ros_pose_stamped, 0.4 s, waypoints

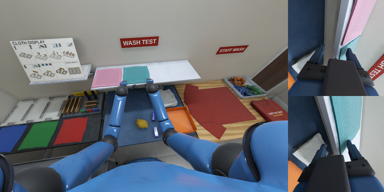R 720 -115 1147, 82 0 -57, 57 0 82, 69. L 715 94 1146, 82 -1 -57, 57 -1 82, 72. Base. Head -6 52. Camera 105 -8 1761, 61 -7 -79, -11 -99 0
right_pose: {position: {x: 0.7200, y: -0.1147, z: 1.1466}, orientation: {x: 0.628, y: 0.624, z: 0.328, w: 0.329}}
right_gripper: {position: 0.0692}
left_pose: {position: {x: 0.7150, y: 0.0945, z: 1.1457}, orientation: {x: 0.630, y: 0.624, z: 0.326, w: 0.329}}
left_gripper: {position: 0.0716}
base: {forward: 0.0000, left: 0.0000, turn_left: 0.000}
head: {pan: -0.106, tilt: 0.906}

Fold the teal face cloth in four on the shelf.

right_pose: {position: {x: 0.7193, y: -0.1146, z: 1.1452}, orientation: {x: 0.628, y: 0.624, z: 0.327, w: 0.329}}
left_pose: {position: {x: 0.7144, y: 0.0947, z: 1.1415}, orientation: {x: 0.630, y: 0.624, z: 0.326, w: 0.328}}
base: {forward: 0.0000, left: 0.0002, turn_left: 0.000}
head: {pan: -0.105, tilt: 0.908}
